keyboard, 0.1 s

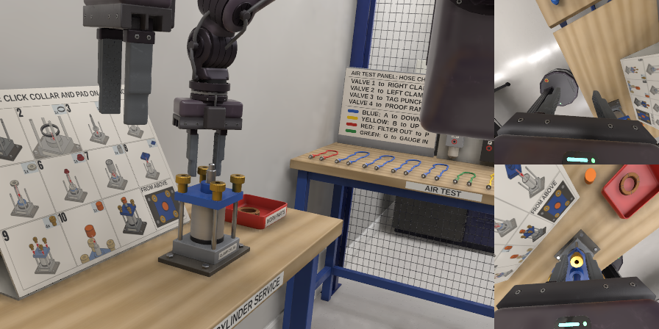R -58 214 913, 0 100 0, 92 0 38, 33. L -117 66 520, 0 100 0, -54 0 84, 62. Base. Camera 358, 2 21 98, 100 -8 0

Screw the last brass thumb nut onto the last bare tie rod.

R> x33
